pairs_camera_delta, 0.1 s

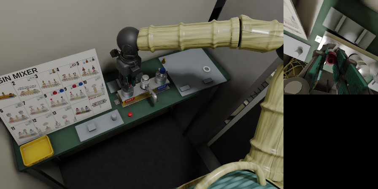R -59 -53 862, -8 54 84, 80 -47 38, 22. Base. Camera 832, 8 -54 -84

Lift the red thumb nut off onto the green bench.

position x=+0 y=-1 z=+0 rotation rx=+2.3 ry=-14.6 rz=-22.6 grip=-10 | base forward=+0 left=+0 turn_left=+0.0
